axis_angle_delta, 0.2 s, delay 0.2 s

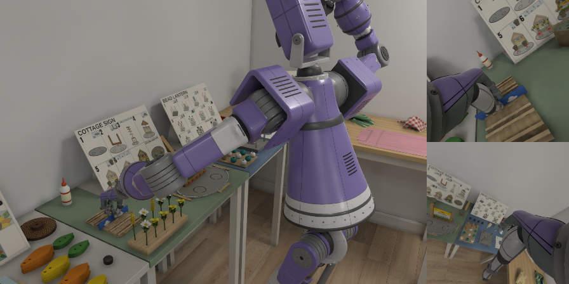R 301 -383 588, 0 0 -100, 100 0 0, 96, tips 15 -12 123, 21 106 124, 4 106 125, -13 107 122. L 514 413 35, 11 4 -99, -96 -27 -12, 3, tips 14 -38 124, 21 -56 125, 4 -56 125, -10 -40 66. Base. Camera -567 930 799, 67 -63 -39, -68 -73 0

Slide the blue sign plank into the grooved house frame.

right position: 0.0 0.0 0.0
left position: 0.0 -0.1 1.4; gripper: 0.0; thumb: 0.2 -1.0 -0.4; index: 0.0 0.5 -0.1; middle: 0.1 0.6 -0.2; ring: 0.0 0.0 0.0
